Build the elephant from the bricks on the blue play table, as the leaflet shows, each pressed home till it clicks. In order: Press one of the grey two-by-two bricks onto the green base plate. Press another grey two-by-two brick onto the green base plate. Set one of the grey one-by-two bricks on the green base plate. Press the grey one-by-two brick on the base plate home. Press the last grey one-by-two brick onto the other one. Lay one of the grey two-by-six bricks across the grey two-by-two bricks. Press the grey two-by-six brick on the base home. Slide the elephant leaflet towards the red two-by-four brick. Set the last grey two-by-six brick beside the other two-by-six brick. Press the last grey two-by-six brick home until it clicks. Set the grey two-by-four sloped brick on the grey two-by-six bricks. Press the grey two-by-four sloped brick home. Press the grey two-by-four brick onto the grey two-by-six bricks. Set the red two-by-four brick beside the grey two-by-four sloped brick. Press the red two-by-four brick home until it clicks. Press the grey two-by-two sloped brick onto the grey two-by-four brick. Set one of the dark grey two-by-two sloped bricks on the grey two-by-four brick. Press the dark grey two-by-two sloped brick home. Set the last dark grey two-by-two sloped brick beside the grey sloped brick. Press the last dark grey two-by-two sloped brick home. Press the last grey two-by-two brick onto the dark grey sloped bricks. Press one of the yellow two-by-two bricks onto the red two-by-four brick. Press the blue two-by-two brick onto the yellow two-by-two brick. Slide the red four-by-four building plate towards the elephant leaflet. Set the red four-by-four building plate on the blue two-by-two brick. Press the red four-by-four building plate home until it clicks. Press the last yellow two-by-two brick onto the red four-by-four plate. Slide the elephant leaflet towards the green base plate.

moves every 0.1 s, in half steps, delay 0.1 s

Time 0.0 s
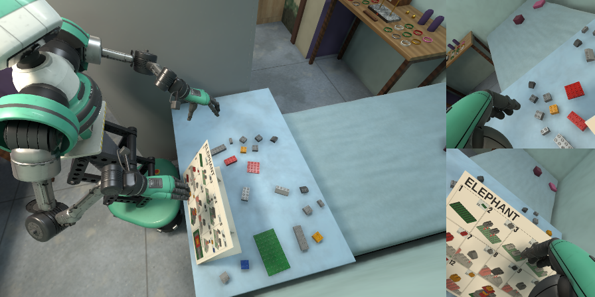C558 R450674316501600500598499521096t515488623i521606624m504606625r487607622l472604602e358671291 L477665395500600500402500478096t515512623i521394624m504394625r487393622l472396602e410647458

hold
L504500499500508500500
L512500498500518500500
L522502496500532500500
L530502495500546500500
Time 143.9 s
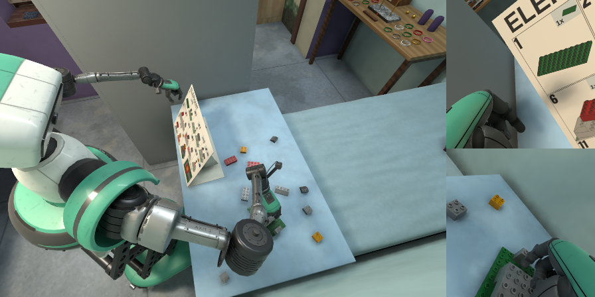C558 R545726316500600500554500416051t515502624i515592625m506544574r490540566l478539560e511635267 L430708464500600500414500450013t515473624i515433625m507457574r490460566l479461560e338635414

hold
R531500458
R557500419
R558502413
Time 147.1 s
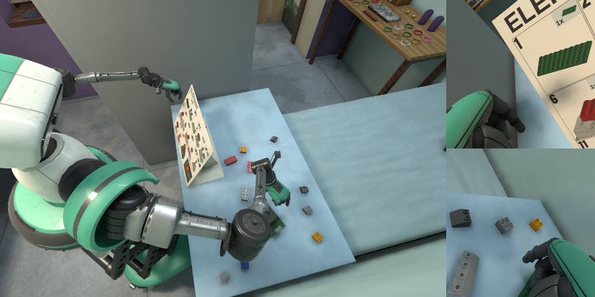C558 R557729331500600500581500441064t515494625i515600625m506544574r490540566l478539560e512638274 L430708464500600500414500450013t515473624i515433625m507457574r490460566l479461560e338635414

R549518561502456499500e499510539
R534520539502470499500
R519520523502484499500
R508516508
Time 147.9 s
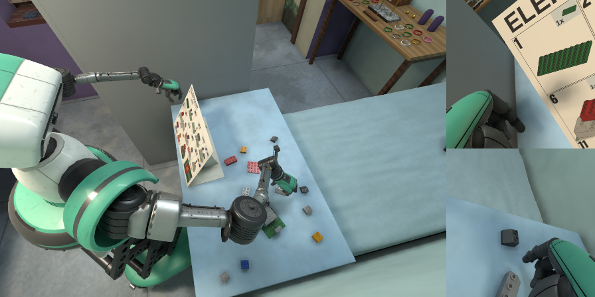C558 R567734342500600500594500466064t515493625i515600625m506544574r490540566l478539560e511643284 L430708464500600500414500450013t515473624i515433625m507457574r490460566l479461560e338635414

R497530497t500507500i500495500
R497536497t500509500i500495500
R498528500t500503500i500495500
R500518498t500502500i500495500
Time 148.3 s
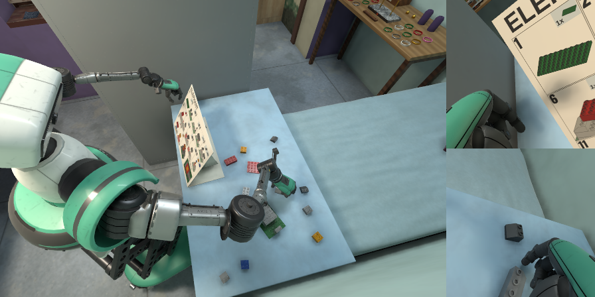C558 R566739342500600500594500466055t515500625i515596625m506544574r490540566l478539560e510645286 L430708464500600500414500450013t515473624i515433625m507457574r490460566l479461560e338635414

R500510500t500502500i500496501
Rt501515500i501485501m500500498r500500498l500500498
Rt500502500i500499500m500500501r501500500l501500500
Rt500507500i500492500m500500499r500500499l501500499
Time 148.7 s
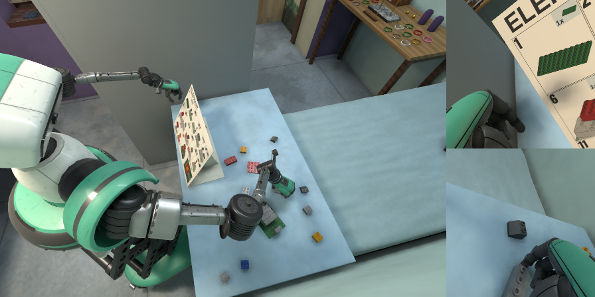C558 R566741342500600500594500466042t516508625i515585627m506544573r490540565l478539559e509646287 L430708464500600500414500450013t515473624i515433625m507457574r490460566l479461560e338635414

Rt499494499i499507499m500500501r500500501l500500501
Rt500499499i500502499
Rt500501500i500499500
R500500500t500513500i501487500m500500498r500500498l500500498
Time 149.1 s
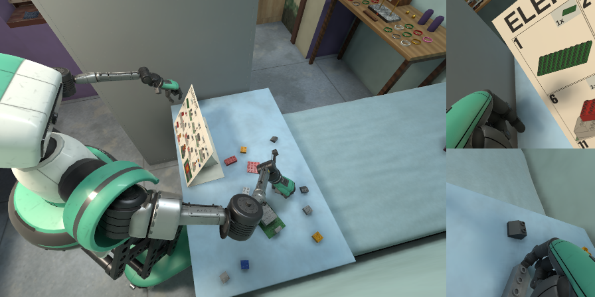C558 R566741342500600500594500466046t515505624i515588626m506544574r490540566l478539559e509646287 L430708464500600500414500450013t515473624i515433625m507457574r490460566l479461560e338635414

Rt500502500i500499500m500500501r500500501l501500500
Ri500501500m500500501r500500501
Rt501509499i501492499m500500499r500500499l501500500
Rt501518498i502482498m500500497r500500497l500500497
Rt501523497i502477497
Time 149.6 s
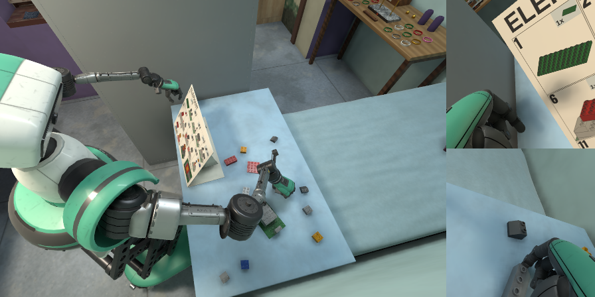C558 R566742342500600500594500466039t515510624i515584626m506544573r490540565l479539559e509646287 L430708464500600500414500450013t515473624i515433625m507457574r490460566l479461560e338635414

Rm500500497r500500497l501500497
Rt501525496i501476496m500500497r500500497l501501498
Rm500500497l501501498
Rm500500497r500500497l500500498
Rm500500497l500500498
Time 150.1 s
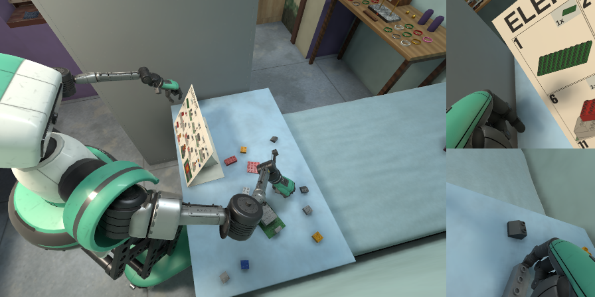C558 R566742342500600500594500466038t515511624i515583625m506544569r490540561l479540555e509646287 L430708464500600500414500450013t515473624i515433625m507457574r490460566l479461560e338635414

Rm500500497r500501497l500500498
hold
Rm500500497l500501498
Rr499501498
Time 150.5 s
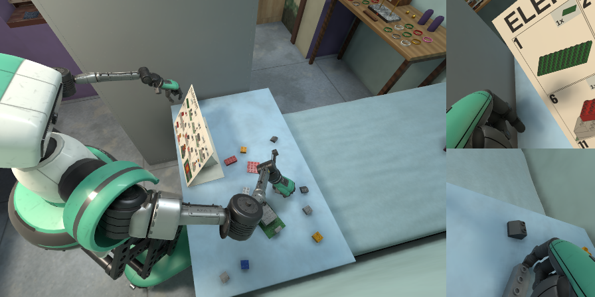C558 R566742342500600500594500466038t515511624i515583625m506544565r491541558l479540552e509646287 L430708464500600500414500450013t515473624i515433625m507457574r490460566l479461560e338635414

R500496500
R500476500m500501499r499501499l500501499
R499454498500496500500
R497446497500478500500r500502499
